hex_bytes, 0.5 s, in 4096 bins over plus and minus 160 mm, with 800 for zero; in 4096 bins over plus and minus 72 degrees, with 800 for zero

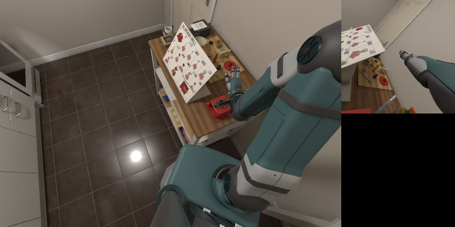R 303 642 434, 11 88 46, 21 -47 86, 30, tips 55 104 74, 27 143 97, 4 154 102. Base. Head 24 66. Camera 1725, 0 91 41, 100 0 0

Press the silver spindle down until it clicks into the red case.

80377F8EE800800800B0A800800800800800800800800800800800800800800
